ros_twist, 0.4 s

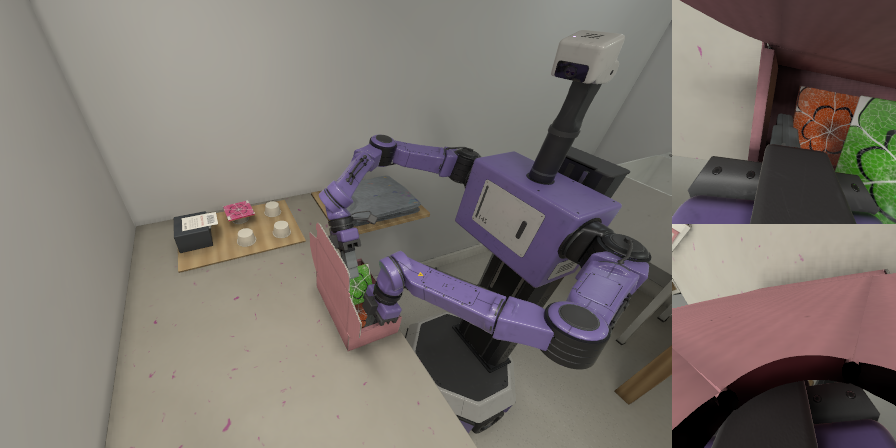R 578 -54 947, 0 58 -81, 0 -81 -58, 8. L 569 57 838, 24 1 -97, 0 -100 -1, 0. Base. Camera 864 459 1562, -33 -72 -61, -92 39 3

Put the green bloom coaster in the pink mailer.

right_twist: {linear: {x: 0.001, y: 0.065, z: -0.066}, angular: {x: -0.02, y: -0.02, z: -0.02}}
right_gripper: {position: 0.000}
left_twist: {linear: {x: 0.000, y: 0.000, z: 0.000}, angular: {x: 0.00, y: 0.00, z: 0.00}}
left_gripper: {position: 0.000}
cmd_vel: {linear: {x: 0.000, y: 0.000}, angular: {z: 0.000}}
